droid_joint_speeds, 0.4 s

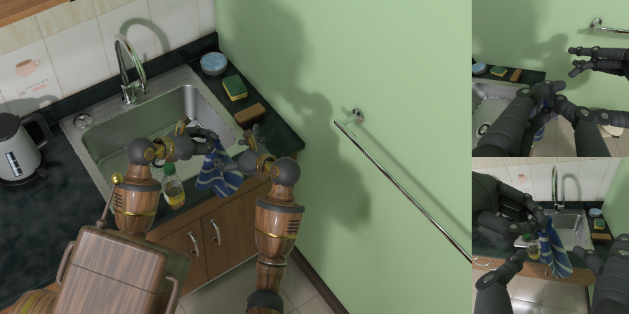R joints 44 -5 89 42 -87 53, 729 -31 498, 50 73 -46, 82 -57 0, 74, tips 0 -47 145, 23 101 131, 0 45 147, -23 103 129. L joints 43 -11 93 25 -83 62, 749 33 508, 66 -58 -47, -65 -76 1, 0, tips 0 -1 141, 23 13 140, 0 -13 151, -23 14 139. Torso joints 771. Camera -313 -319 1884, 59 15 -79, 22 -98 -3

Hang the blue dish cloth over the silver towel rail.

[0.06, -0.21, -0.38, -0.21, 0.27, -0.18, 0.41, 0.000, 0.000, 0.000, 0.000, 0.000, 0.000, 0.000, 0.000, 0.000, 0.000, 0.000, 0.000, 0.00, 0.00, 0.00, 0.00, 0.00, 0.00, 1.00, 0.000, 0.000, 0.000, 0.000, 0.000, 0.000, 0.000, 0.000, 0.000, 0.000, 0.000, 0.000, 0.000]
